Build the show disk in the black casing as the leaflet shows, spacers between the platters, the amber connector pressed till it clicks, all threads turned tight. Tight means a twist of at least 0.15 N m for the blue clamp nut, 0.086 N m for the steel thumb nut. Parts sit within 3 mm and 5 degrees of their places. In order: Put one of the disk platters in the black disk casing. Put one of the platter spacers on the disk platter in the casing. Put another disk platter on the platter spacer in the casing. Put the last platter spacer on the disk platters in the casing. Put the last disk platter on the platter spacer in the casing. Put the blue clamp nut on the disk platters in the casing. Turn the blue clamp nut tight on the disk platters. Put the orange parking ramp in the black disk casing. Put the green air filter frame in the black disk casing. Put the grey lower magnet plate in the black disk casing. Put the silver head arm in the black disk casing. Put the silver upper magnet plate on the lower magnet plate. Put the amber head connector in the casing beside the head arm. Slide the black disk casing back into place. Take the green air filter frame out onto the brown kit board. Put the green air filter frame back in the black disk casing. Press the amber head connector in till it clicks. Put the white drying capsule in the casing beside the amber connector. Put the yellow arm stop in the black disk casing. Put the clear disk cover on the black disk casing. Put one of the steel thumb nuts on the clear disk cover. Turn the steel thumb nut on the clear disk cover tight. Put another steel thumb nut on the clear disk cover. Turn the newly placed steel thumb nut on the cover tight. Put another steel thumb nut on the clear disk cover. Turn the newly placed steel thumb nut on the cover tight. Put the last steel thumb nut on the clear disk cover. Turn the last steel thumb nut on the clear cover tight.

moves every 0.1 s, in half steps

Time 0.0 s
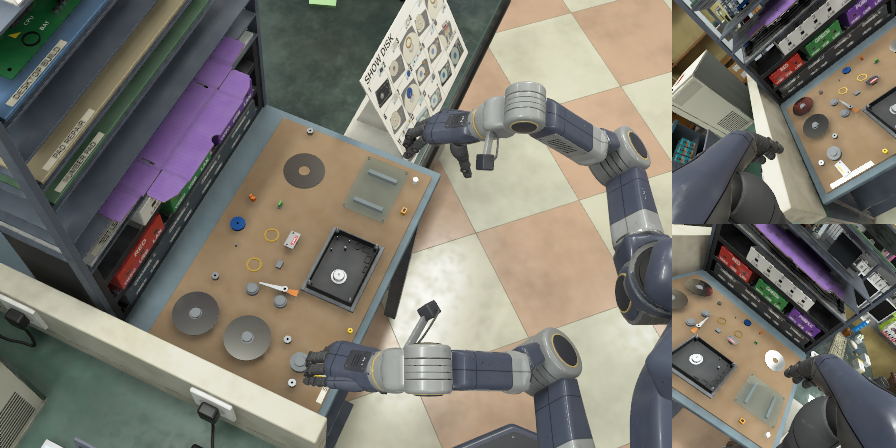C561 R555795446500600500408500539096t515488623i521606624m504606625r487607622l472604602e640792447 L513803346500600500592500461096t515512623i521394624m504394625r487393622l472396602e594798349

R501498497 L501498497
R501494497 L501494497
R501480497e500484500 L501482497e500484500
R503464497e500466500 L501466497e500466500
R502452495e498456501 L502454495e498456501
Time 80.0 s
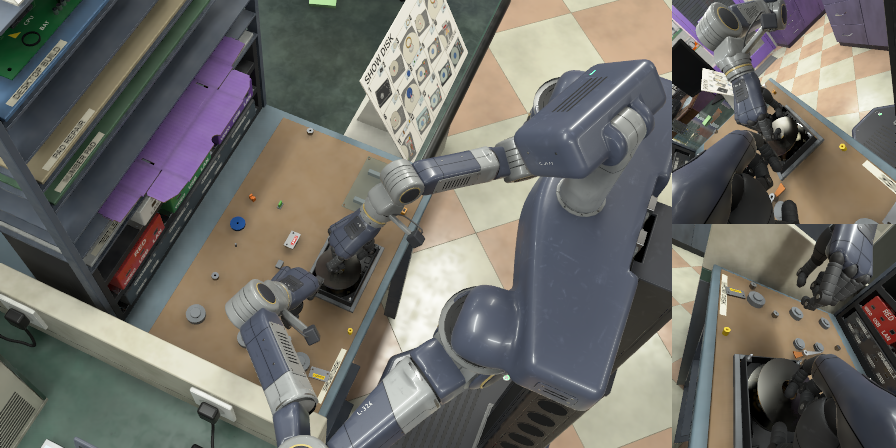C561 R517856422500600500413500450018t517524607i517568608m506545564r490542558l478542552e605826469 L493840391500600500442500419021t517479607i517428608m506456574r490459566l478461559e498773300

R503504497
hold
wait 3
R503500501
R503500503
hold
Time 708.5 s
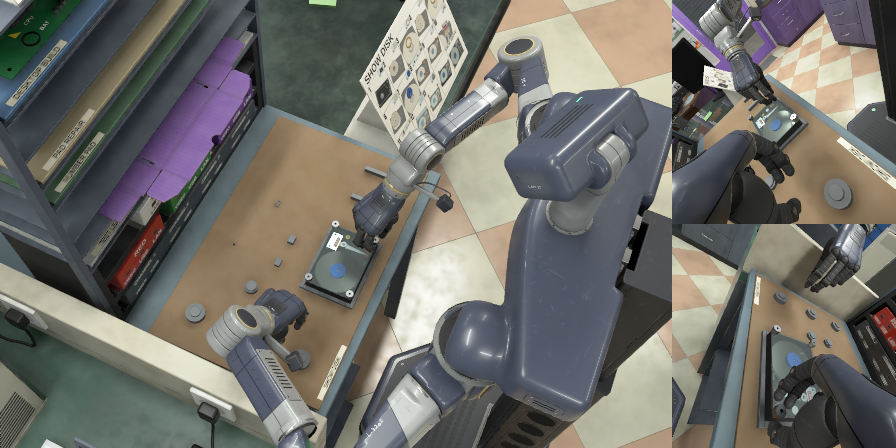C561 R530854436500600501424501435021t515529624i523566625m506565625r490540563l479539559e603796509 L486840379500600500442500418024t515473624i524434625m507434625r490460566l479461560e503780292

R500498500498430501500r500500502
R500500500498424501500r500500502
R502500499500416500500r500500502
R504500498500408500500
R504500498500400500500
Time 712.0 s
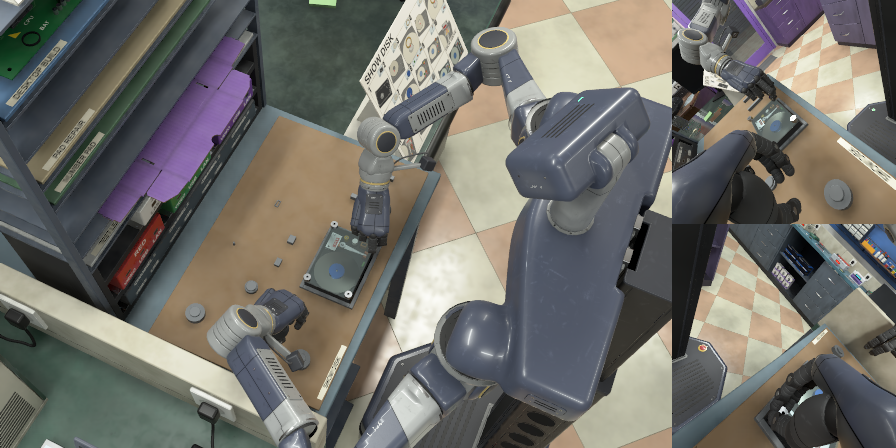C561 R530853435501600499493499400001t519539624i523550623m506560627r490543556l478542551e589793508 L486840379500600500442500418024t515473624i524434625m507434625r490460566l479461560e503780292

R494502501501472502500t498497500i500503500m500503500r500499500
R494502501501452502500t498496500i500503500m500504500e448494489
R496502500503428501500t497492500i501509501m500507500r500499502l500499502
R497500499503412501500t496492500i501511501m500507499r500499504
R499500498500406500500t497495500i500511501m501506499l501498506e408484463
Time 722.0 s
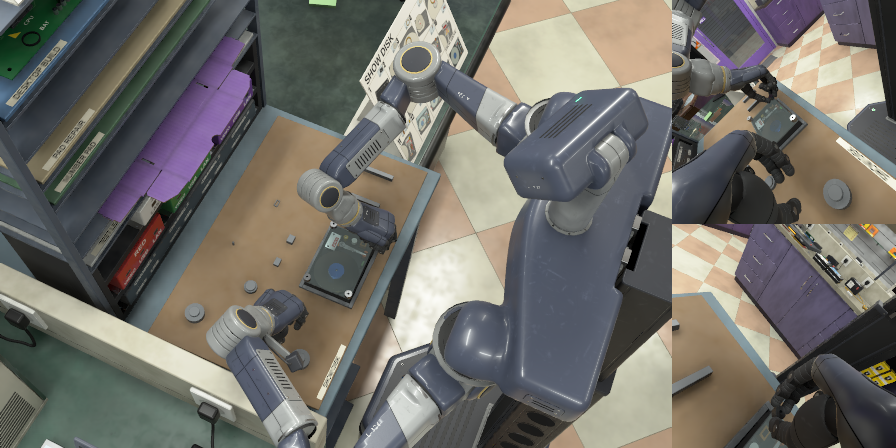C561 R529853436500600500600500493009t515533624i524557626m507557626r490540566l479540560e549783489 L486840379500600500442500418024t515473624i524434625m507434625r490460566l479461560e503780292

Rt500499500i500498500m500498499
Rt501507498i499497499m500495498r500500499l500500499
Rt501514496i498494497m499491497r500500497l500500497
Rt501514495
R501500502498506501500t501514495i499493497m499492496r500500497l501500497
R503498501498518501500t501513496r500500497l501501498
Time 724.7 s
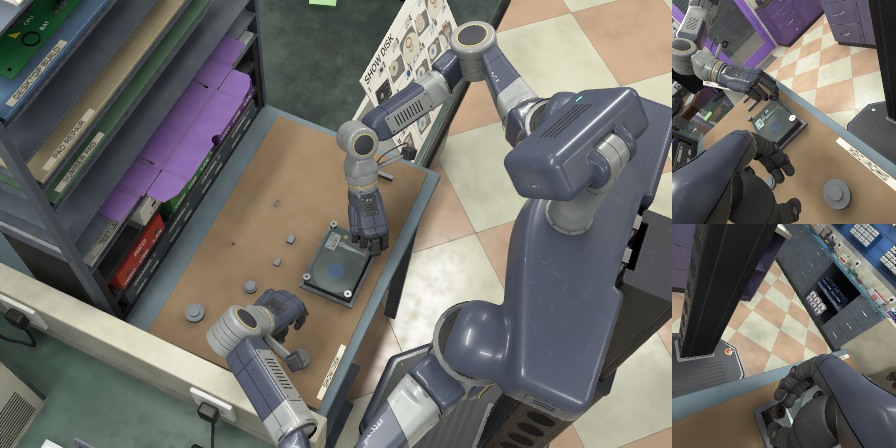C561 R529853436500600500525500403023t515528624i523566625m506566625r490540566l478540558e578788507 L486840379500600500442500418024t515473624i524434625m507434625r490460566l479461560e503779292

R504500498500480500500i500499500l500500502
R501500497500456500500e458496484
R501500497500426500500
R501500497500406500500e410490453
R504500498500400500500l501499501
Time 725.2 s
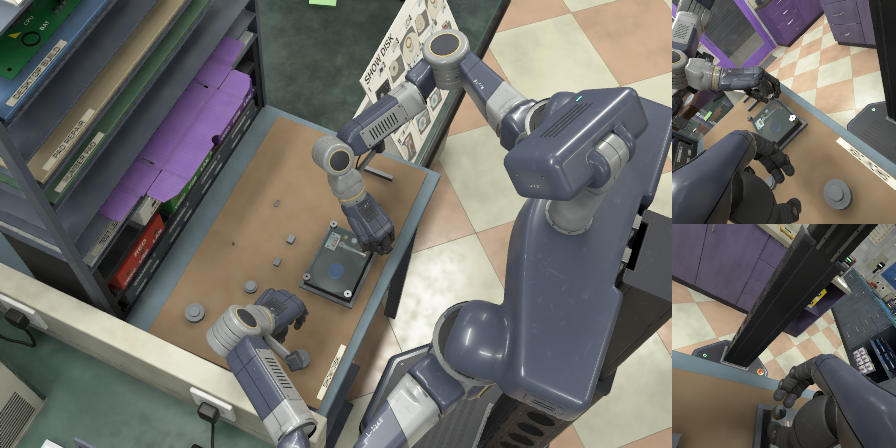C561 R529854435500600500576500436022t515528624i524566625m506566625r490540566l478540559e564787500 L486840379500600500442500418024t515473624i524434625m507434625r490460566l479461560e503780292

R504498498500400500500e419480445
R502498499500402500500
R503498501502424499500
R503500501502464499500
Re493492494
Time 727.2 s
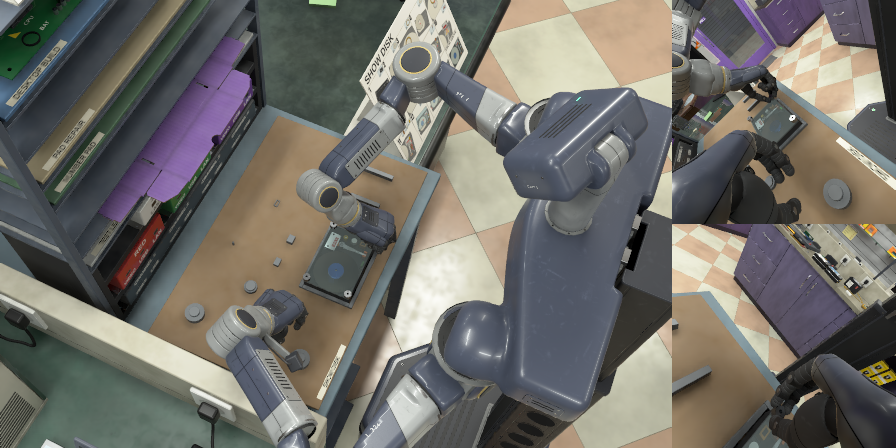C561 R529853435500600501600500492006t516535624i524556626m507556625r490540562l479539556e548783488 L486840379500600500442500418024t515473624i524434625m507434625r490460566l479461560e503779292

R503500501500516500500r500500497
R503500501498532501500r500500497l500500498
R503498501498552501500e534508531
R504498500500574500500t502514495r500501497l500500498
R504500498500586500500t503515495l500501498e563516546
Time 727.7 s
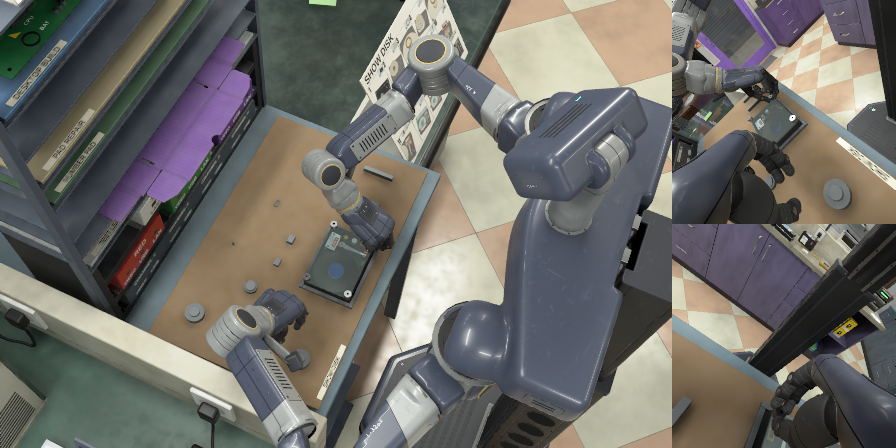C561 R529854436501600501584500446005t512536624i523555625m506557625r490540558l479540553e556785495 L486840379500600500442500418024t515473624i524434625m507434625r490460566l479461560e503780292

R502498499501590502500t505515495
R502498499501592502500t507516494m500492496r499501499e581508546
R501498497498592501500t509518493i498493497m500489495l500501499
R501498497498570501500t511518494i498492497r500501499
R502498499500534500500i498490496m499491496r500502499
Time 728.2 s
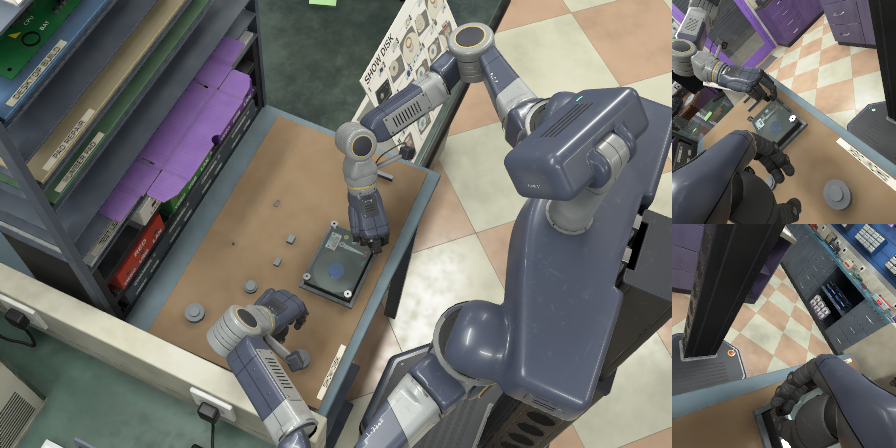C561 R529854435500600500526500403004t509537623i524555625m507556624r490541556l478541551e577788506 L486840379500600500442500418024t515473624i524434625m507434625r490460566l479461560e503780292

Rt512516494m499492496
Rt512518493m499491496
Rt512518493i497490496
Rt505510497i498495498m499496498
Rt497500500i499500500m500499500
Rt497499500i500501500m500501500
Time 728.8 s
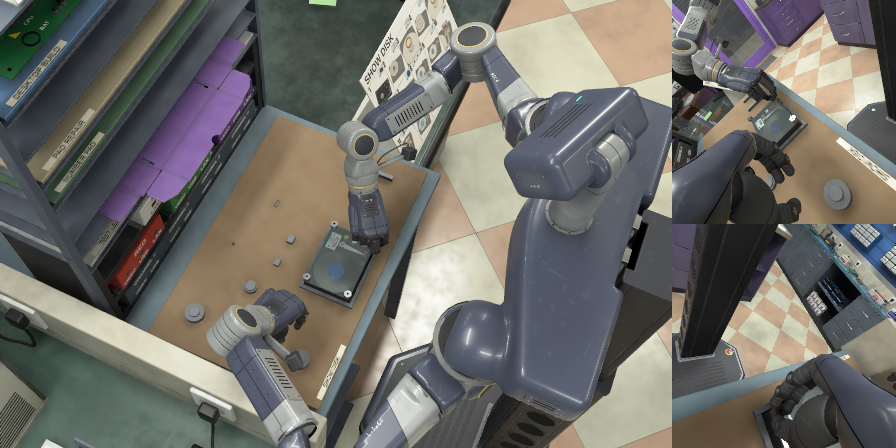C561 R529853435500600500524500403005t512536624i525555625m506557625r490543556l478542551e578788507 L486840379500600500442500418024t515473624i524434625m507434625r490460566l479461560e503780292

Rt498498500i500503500m500503500
Rt499497499i500504499m500504499
Rt501494500i501509500m500507500r500499502l500499501
Rt503494500i500509500r500500504l501497503
Rt504496501i499506501r500497505l500498505
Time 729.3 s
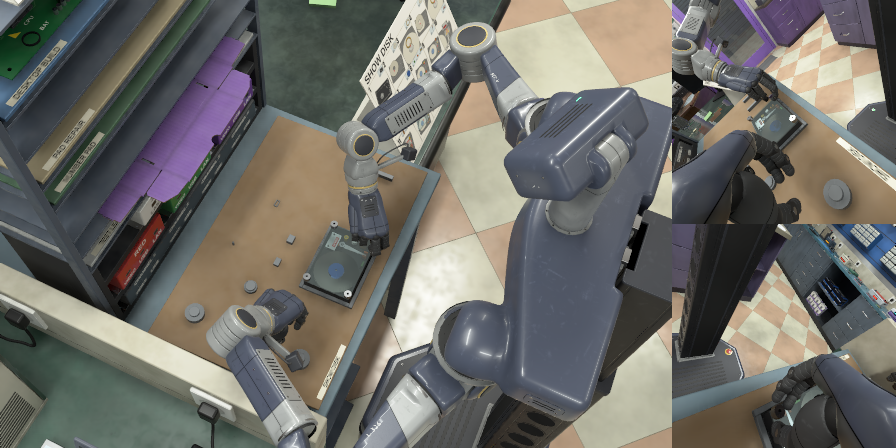C561 R529853435500600500524500403019t511530624i525564625m506564625r490542558l478540552e578788507 L486840379500600500442500418024t515473624i524434625m507434625r490460566l479461560e503780292

Ri499501500r500498506
Ri499499500r500500504l500500502
R504500500500492500500t501500500r500501504l501500502e490494498
R504500498500480500500r500500502e480494494
R502500499500456500500r500500502
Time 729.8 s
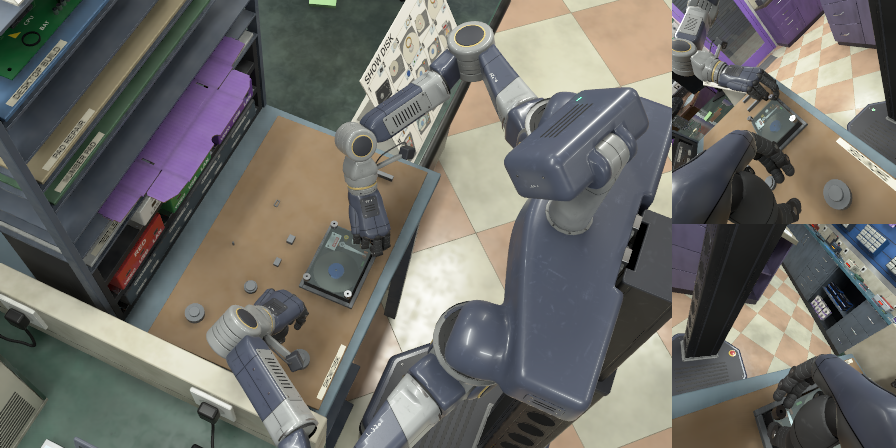C561 R529854435500600500531500405022t514528624i524565625m506565625r490541565l479539557e576787506 L486840379500600500442500418024t515473624i524434625m507434625r490460566l479461560e503780292

R502500499500426500500r500499501l500500502e428494467
R502500499500408500500
R502498499500402500500l500500502e411486446
R502498499500400500500
R502498499500400500500e427478443
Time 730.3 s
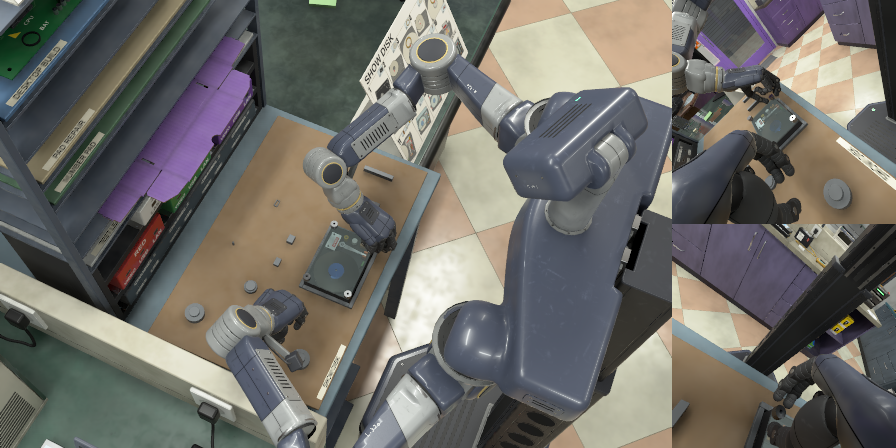C561 R529854435500600500592500460022t515528624i524565625m506565625r490540566l479539559e555785494 L486840379500600500442500418024t515473624i524434625m507434625r490460566l479461560e503779292

R502500499500424500500
R502500499502466499500
R503500501
R503500503501500502500
Rt500505500i500495500m500496500
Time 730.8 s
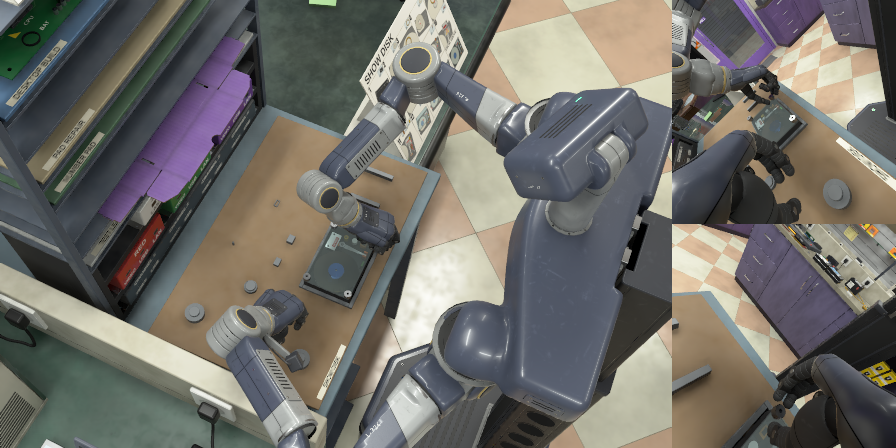C561 R529854435500600500600500493022t515528624i524565625m506565625r490540566l479539559e548783488 L486840379500600500442500418024t515473624i524434625m507434625r490460566l479461560e503779292

hold
Ri500495500m500496500
Rt500504500i500495500m500495500
Rt500504500i500495500
Rt500504500i500495500m500495500
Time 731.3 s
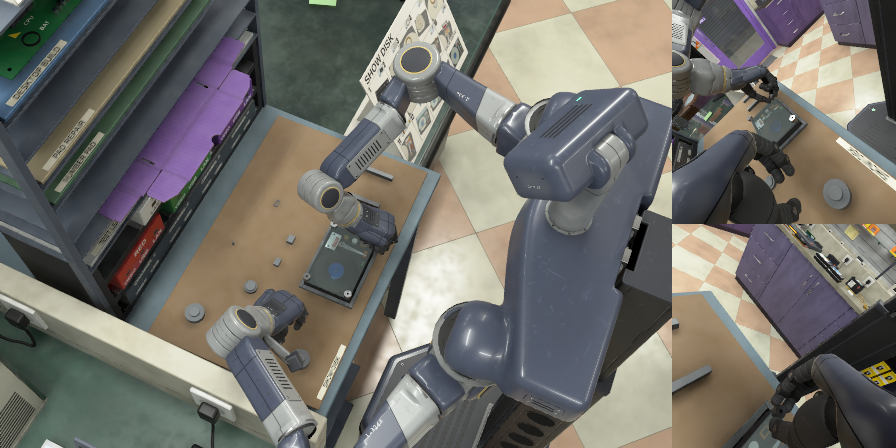C561 R529854435500600501600500493009t515534624i524558626m506559625r490540566l479539559e549783489 L486840379500600500442500418024t515473624i524434625m507434625r490460566l479461560e503780292

Rt500503499i499498499m500499499
Rt501510497i499495498m500496498r500500498l500500499
Rt502518493i498492496m499493496r500500497l501500497
Rt502520492i498490496m499491496
R503498501500502500500t502520493m499491496r500500497l501501497
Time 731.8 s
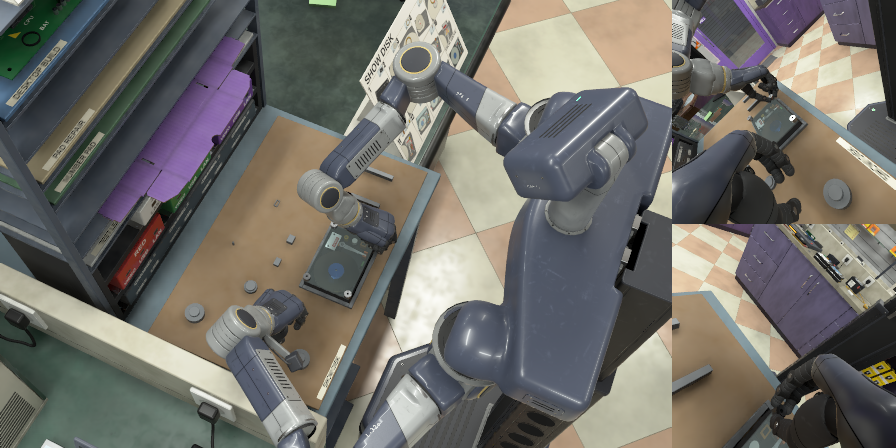C561 R529854435500600501600500493005t515536624i524557625m506557625r490540563l479539557e549783489 L486840379500600500442500418024t515473624i524434625m507434625r490460566l479461560e503780292

R504498500500506500500t501515495i498491497m500493497r500500497l501500497
R504498498500516500500t501512496i498493498m500495498l500500498
R504498498498532501500r500500497l500500498
R503498501498552501500l500500498e534508531
R503498501500574500500r500501497l500501498
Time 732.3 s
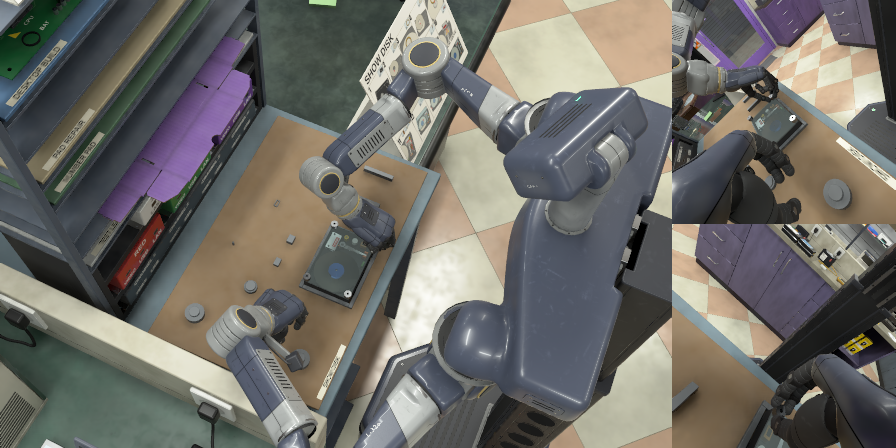C561 R529854435500600500592500461005t513536624i524556625m506557625r490540559l479539553e553784493 L486840379500600500442500418024t515473624i524434625m507434625r490460566l479461560e503780292

R502498499500588500500e566514549
R504498498498590501500
R502498499498590501500t506514495i499493497m500492496r499501499l500501499e580510545
R501498497500592500500t508516494m500490495
R501498497500572500500t510518494i498492497m500489495r500501499l500501499
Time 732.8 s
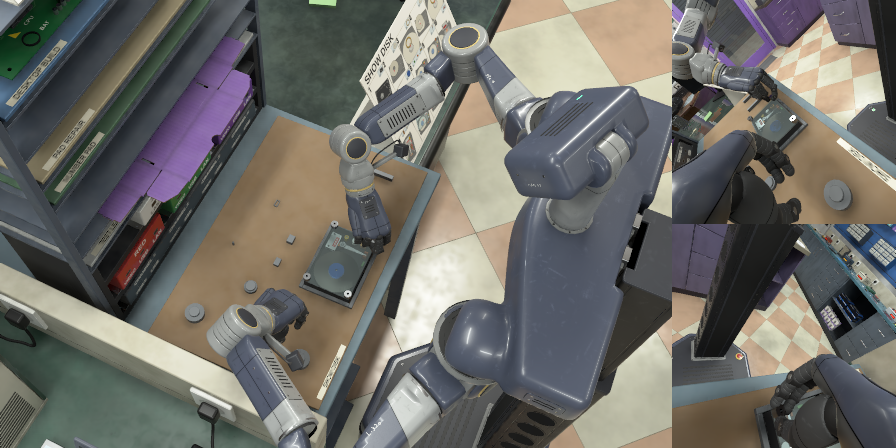C561 R529854435501600500532500405003t509538623i525555625m506556624r490541557l478541552e574788505 L486840379500600500442500418024t515473624i524434625m507434625r490460566l479461560e503779292

R501498497500534500500t511518494m499491496r500501499
Ri497490496
Rt512517494r500502499
Rm500496498
Rt506509498i498494498m500499500r500501500
Rt499500500i500499500m500501500r500499500
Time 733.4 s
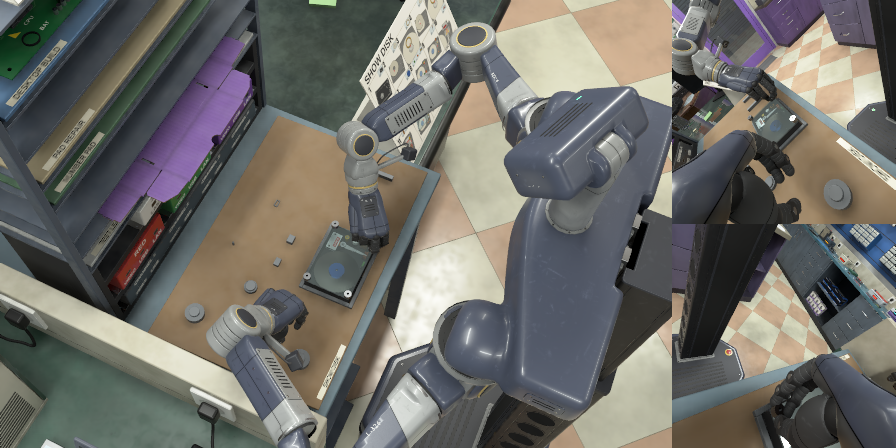C561 R529854435501600500524500403001t510538623i525557626m505552623r490543556l478542551e578788507 L486840379500600500442500418024t515473624i524434625m507434625r490460566l479461560e503779292

Rt499499500i500501500m500502500
Rt500498500i500503500m500504500r500499500
Rt501497500i500504500m500505501
Rt502492500i500508499m500510501r500499502l500499501
Rt504491500i499508499m501509501r500499506l501497503
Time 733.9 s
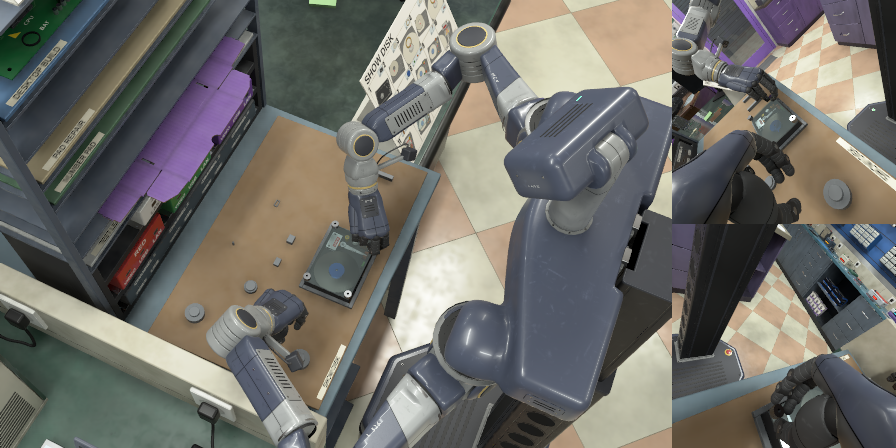C561 R529853435500600500524500403011t510534623i525562626m505559624r490542556l478541551e578788507 L486840379500600500442500418024t515473624i524434625m507434625r490460566l479461560e503779292

Rt504494501i499505500m501507501r500500505l501498505
Rt504497501i499502500r500499503
Rm500502501r500500502
R503496501l500500502
R503490501r500500502e499490503
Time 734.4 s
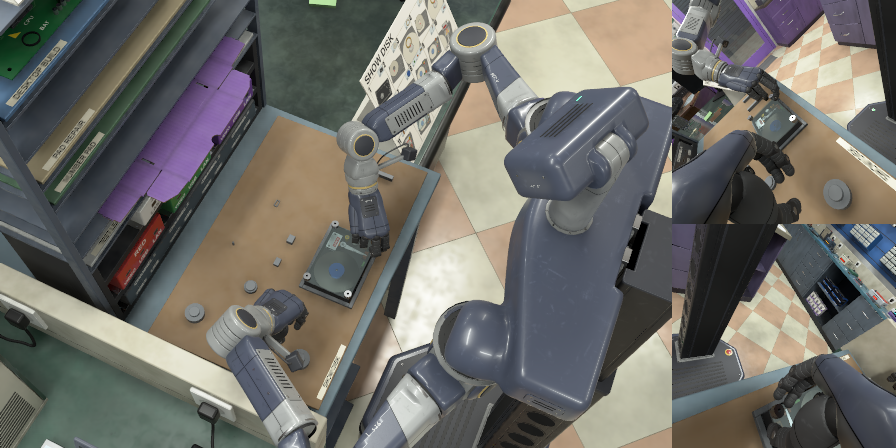C561 R529853435500600500524500403024t514527624i524567625m506566625r491541562l479539556e578788507 L486840379500600500442500418024t515473624i524434625m507434625r490460566l479461560e503779292

R503486501r499500502l500500502e496488502
R502482499l500500502e499490503
R502478499r500500502e498492501
R502478499e499488503
R502482499
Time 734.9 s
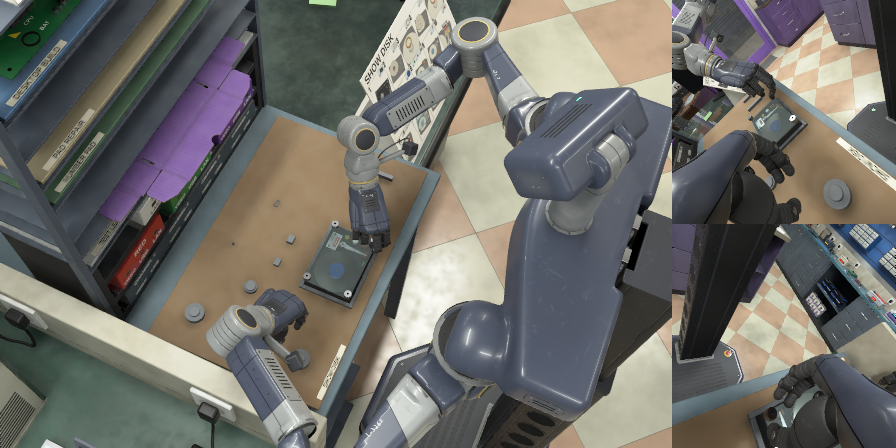C561 R529848435500600500524500403024t515527624i524567625m506566625r490541565l478539559e578785507 L486840379500600500442500418024t515473624i524434625m507434625r490460566l479461560e503780292

Rr500499501
hold
hold
R503478503500504500500
R505458506501512502500
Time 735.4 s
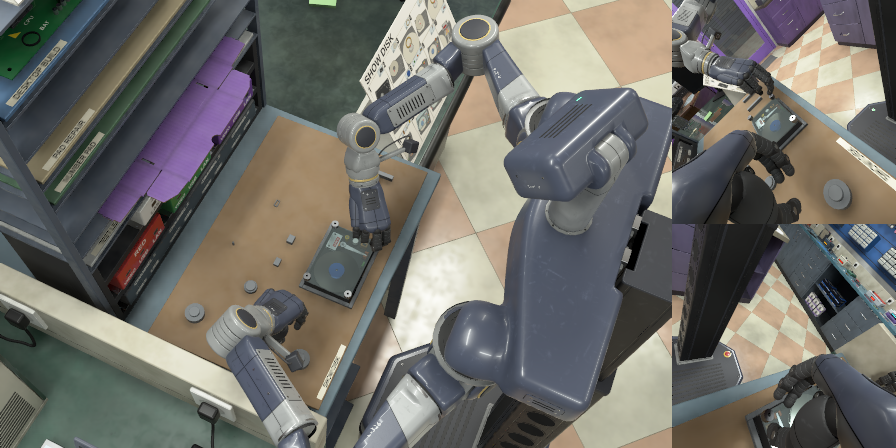C561 R529846435501600500523500403024t515527624i524567625m506566625r490540566l479539559e578784508 L486840379500600500442500418024t515473624i524434625m507434625r490460566l479461560e503780292

R509456520501534502500e548472518
R511466534500556500500e579474523
R515472542498568501500e597478519
R515476542498570501500e599470514
R513480542500570500500
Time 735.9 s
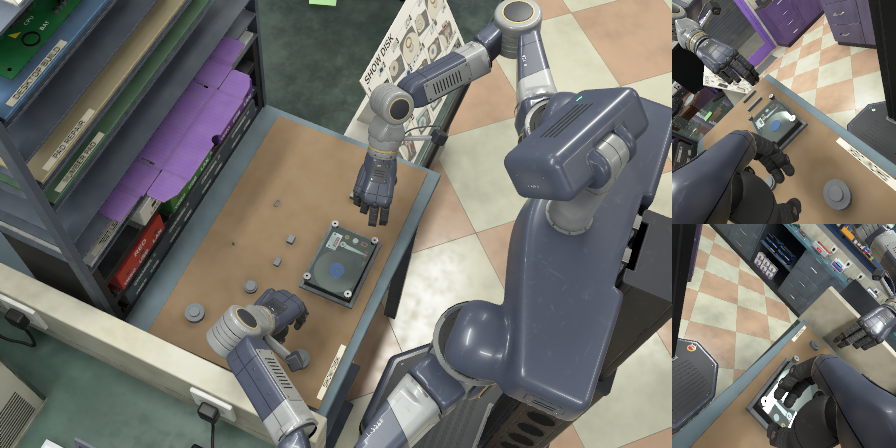C561 R532836444500600500473500404024t515527624i524567625m506566625r490540566l479539559e599776513 L486840379500600500442500418024t515473624i524434625m507434625r490460566l479461560e503780292

R512480541500570500500
R511480539500568500500e579454494
R512482536500564500500e563448489
R511486528500550500500e545456488
R508490518500534500500
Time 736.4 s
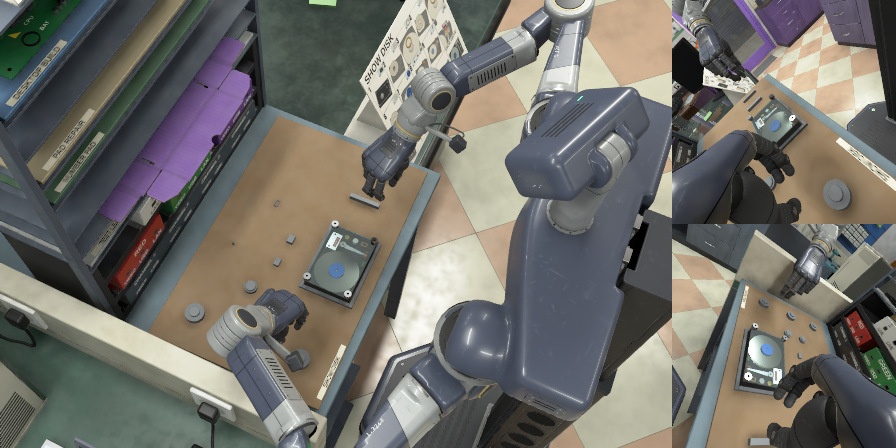C561 R534832454500600500425500433024t515527624i524567625m506566625r490540566l479539559e619764511 L486840379500600500442500418024t515473624i524434625m507434625r490460566l479461560e503780292

R504494509500518500500
hold
hold
R502498499
R502498499
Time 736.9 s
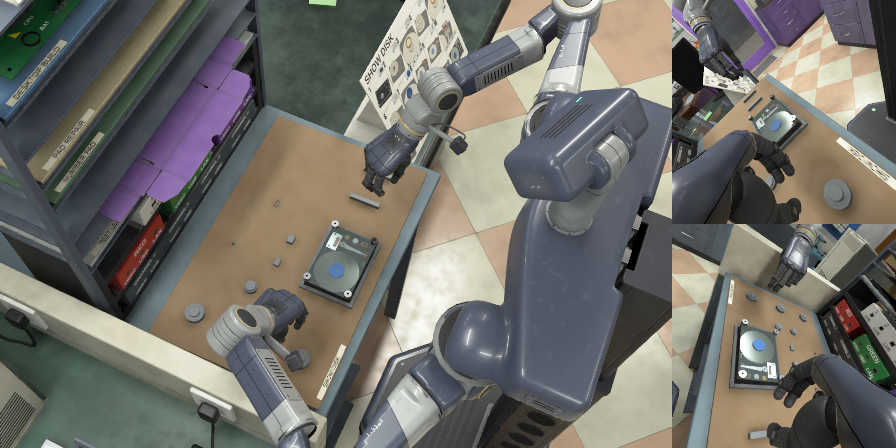C561 R535831456500600500418500442024t515527624i524567625m506566625r490540566l479539559e621762510 L486840379500600500442500418024t515473624i524434625m507434625r490460566l479461560e503780292

hold
hold
hold
hold
hold
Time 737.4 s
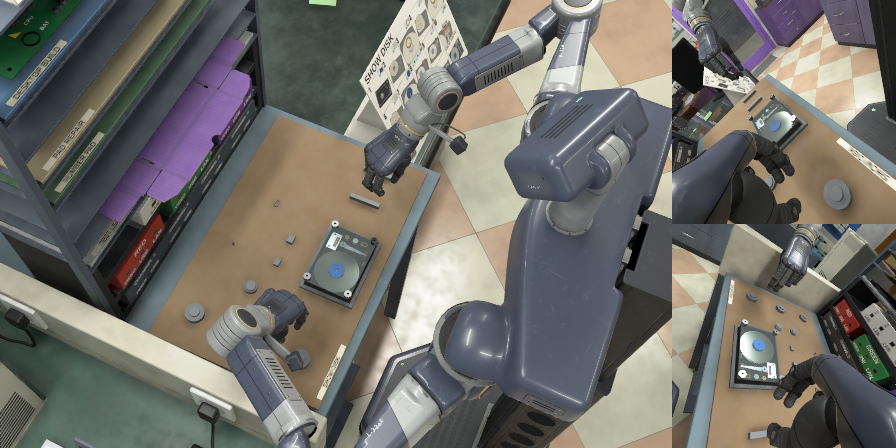C561 R535831456500600500418500442024t515527624i524567625m506566625r490540566l479539559e621762510 L486840379500600500442500418024t515473624i524434625m507434625r490460566l479461560e503780292

done
